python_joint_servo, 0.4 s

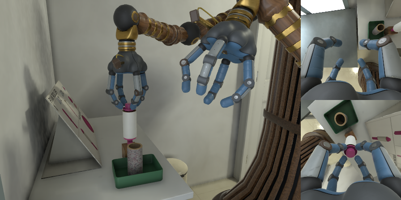R joints -22 68 -49 41 45 -97 110, 745 259 222, 0 0 -100, 54 -84 0, 41, tips 0 -30 179, 31 1 179, 0 31 178, -31 0 178. L joints 88 34 -72 138 27 -115 155, 544 481 301, 43 22 -88, 78 -57 24, 78, tips 0 49 179, 48 0 179, 0 -49 178, -49 0 179. Torso joints 501. Camera 699 944 394, -4 -97 -23, -100 4 0
right.servo_j([-0.384, 1.193, -0.861, 0.714, 0.791, -1.686, 1.913])
right.gripper.move(0.041)
right.move_thumb(0.000, -0.030, 0.179)
right.move_index(0.031, 0.001, 0.179)
right.move_middle(0.000, 0.031, 0.178)
right.move_ring(-0.031, 0.000, 0.178)
left.servo_j([1.537, 0.596, -1.249, 2.408, 0.476, -2.012, 2.706])
left.gripper.move(0.078)
left.move_thumb(0.000, 0.049, 0.179)
left.move_index(0.048, 0.000, 0.179)
left.move_middle(0.000, -0.049, 0.178)
left.move_ring(-0.049, 0.000, 0.179)
torso.move(0.501)

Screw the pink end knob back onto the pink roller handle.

right.servo_j([-0.378, 1.189, -0.867, 0.731, 0.788, -1.688, 1.882])
right.move_index(0.030, 0.000, 0.179)
right.move_middle(0.000, 0.030, 0.178)
right.move_ring(-0.031, 0.000, 0.179)
left.move_index(0.049, 0.000, 0.179)
